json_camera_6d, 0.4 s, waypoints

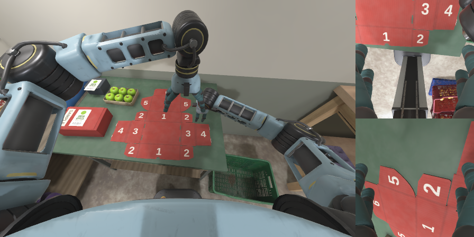R 129 -54 702, 2 12 99, -4 99 -12, 112, tips 19 -66 131, 19 66 131, -19 66 131, -19 -66 131. L 23 -48 428, 0 57 82, 100 0 0, 112, tips 19 66 131, 19 -66 131, -19 -66 131, -19 66 131. Base. Head 0 55. Camera 637, 0 -57 -82
{"right": {"position": [0.129, -0.054, 0.702], "rotation": [0.999, 0.039, -0.029, -0.042, 0.992, -0.122], "gripper": 0.112, "thumb": [0.019, -0.066, 0.131], "index": [0.019, 0.066, 0.131], "middle": [-0.019, 0.066, 0.131], "ring": [-0.019, -0.066, 0.131]}, "left": {"position": [0.023, -0.048, 0.428], "rotation": [-0.003, -0.819, 0.574, 1.000, -0.002, 0.003], "gripper": 0.112, "thumb": [0.019, 0.066, 0.131], "index": [0.019, -0.066, 0.131], "middle": [-0.019, -0.066, 0.131], "ring": [-0.019, 0.066, 0.131]}, "base": [0.000, 0.000, 0.000], "head": [-0.002, 0.958]}

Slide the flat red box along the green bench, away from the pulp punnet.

{"right": {"position": [0.129, -0.051, 0.705], "rotation": [0.999, 0.040, -0.029, -0.043, 0.992, -0.120], "gripper": 0.101, "thumb": [0.019, -0.060, 0.132], "index": [0.019, 0.059, 0.133], "middle": [-0.019, 0.059, 0.133], "ring": [-0.019, -0.059, 0.133]}, "left": {"position": [-0.003, -0.048, 0.453], "rotation": [-0.122, -0.835, 0.537, 0.992, -0.106, 0.061], "gripper": 0.101, "thumb": [0.019, 0.061, 0.132], "index": [0.019, -0.058, 0.133], "middle": [-0.019, -0.058, 0.133], "ring": [-0.019, 0.058, 0.133]}, "base": [0.000, 0.000, 0.000], "head": [-0.003, 0.958]}
